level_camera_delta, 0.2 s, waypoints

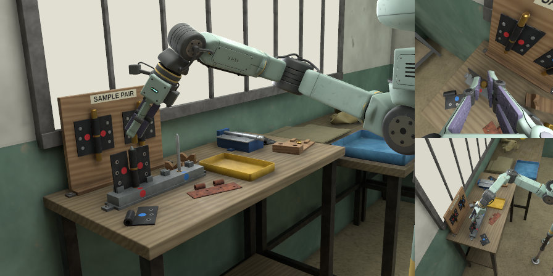R -186 210 967, -57 82 8, 13 0 99, 14. Base. Camera 390, -1 24 97, 100 4 0

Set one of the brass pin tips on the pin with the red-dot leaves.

R491505501500499500486
